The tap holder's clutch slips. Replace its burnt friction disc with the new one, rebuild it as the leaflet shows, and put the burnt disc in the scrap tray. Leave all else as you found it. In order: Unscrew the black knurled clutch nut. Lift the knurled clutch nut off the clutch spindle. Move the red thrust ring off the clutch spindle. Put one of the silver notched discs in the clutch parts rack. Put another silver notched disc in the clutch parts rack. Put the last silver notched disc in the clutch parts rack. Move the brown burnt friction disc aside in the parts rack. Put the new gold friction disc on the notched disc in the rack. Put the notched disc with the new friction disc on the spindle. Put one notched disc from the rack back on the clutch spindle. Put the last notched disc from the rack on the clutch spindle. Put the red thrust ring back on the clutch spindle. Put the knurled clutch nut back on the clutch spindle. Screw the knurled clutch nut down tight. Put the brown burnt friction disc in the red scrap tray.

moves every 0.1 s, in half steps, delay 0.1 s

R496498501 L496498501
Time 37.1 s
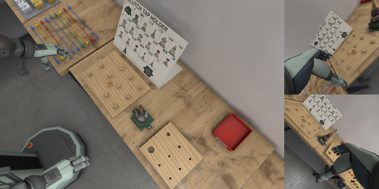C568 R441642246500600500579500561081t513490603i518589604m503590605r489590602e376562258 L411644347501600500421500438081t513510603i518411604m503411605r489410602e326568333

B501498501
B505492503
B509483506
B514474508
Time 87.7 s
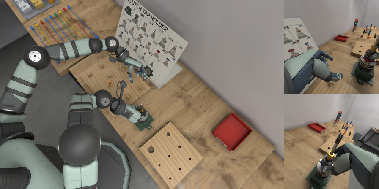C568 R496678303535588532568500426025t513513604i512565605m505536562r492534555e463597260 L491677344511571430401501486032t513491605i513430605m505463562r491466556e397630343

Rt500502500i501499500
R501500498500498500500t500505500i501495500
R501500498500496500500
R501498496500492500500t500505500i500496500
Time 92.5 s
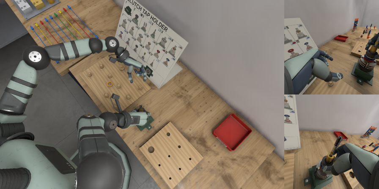C568 R496677303514588545596499472024t513514605i513565606m505537562r492534555e477589245 L491677344511571430401501486032t513491605i513430605m505463562r491466556e397630343

R490502502500578500500e443542571
R494502499500558502500e484544553
R498502499500530502500
R500502498500510500500
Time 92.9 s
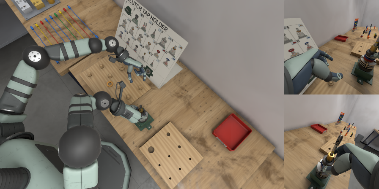C568 R496678303535588533569500427024t513514605i513565606m505537562r492534555e464596259 L491677344511571430401501486032t513491605i513430605m505463562r491466556e397630343

R499500496
R499498496
Rt500502500i500498500
Rt500505500i500495500
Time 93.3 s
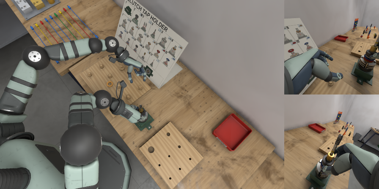C568 R496678303536588532568499426024t513514605i513565606m505537562r492534555e464597261 L491677344511571430401501486032t513491605i513430605m505463562r491466556e397630343

R501498496500498500500t500505500i500495500
R501498496500496500500t500505500i500494500
R499498496500492500500t500501500i500498500
R501498496500482500500t501508498i501491498m500500499r500500499
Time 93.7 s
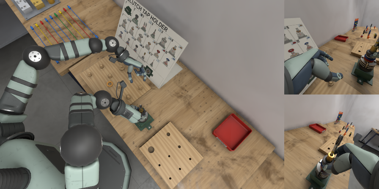C568 R496678303535588533569499428019t513517605i513561606m505537562r492534555e464597260 L491677344511571430401501486032t513491605i513430605m505463562r491466556e397630343

R501498496500466500500t501515496i502484496m500500497r500500497
R505498495500442500500t501520494i503479494
R505496495500418500500i503480494m500500497
R507496494500400500500t501520495i503479494m500500497r500500498
